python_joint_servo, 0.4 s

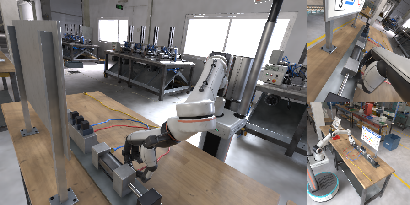R joints -20 57 51 -68 100 95, 791 116 42, 16 -1 -99, -6 -100 0, 0, tips 20 51 155, 26 80 157, 9 64 89, -14 61 80, -31 59 72. Torso joints 518. Base. Camera 1067 422 445, -68 -64 -35, -71 70 11
arm.servo_j([-0.355, 1.000, 0.884, -1.183, 1.737, 1.654])
arm.gripper.move(0.000)
arm.move_thumb(0.020, 0.051, 0.155)
arm.move_index(0.026, 0.080, 0.157)
arm.move_middle(0.009, 0.064, 0.089)
arm.move_ring(-0.014, 0.061, 0.080)
arm.move_little(-0.031, 0.059, 0.072)
torso.move(0.518)
base.move(0.000, 0.000, 0.000)

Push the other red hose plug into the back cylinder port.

arm.servo_j([-0.357, 0.989, 0.906, -1.180, 1.729, 1.661])
arm.move_thumb(0.026, 0.068, 0.146)
arm.move_index(0.029, 0.064, 0.147)
arm.move_ring(-0.014, 0.062, 0.079)
arm.move_little(-0.030, 0.059, 0.073)
